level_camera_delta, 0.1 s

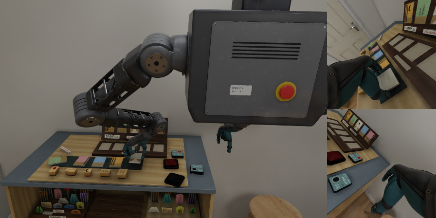R 307 529 1003, 0 100 -1, -30 1 95, 53, tips 15 0 124, 15 93 125, 6 44 74, -10 40 66. L -124 595 998, -1 100 -1, 100 1 -6, 52, tips 15 -14 124, 24 -80 125, 6 -81 125, -10 -43 56. Base. Camera 652, 1 33 95, 100 -2 0

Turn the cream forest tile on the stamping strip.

R500500500500500500501t500500500i500500500m500501500r500500500 L499522500500498500485t501491499i500505500m500504499r500500500 B500500500
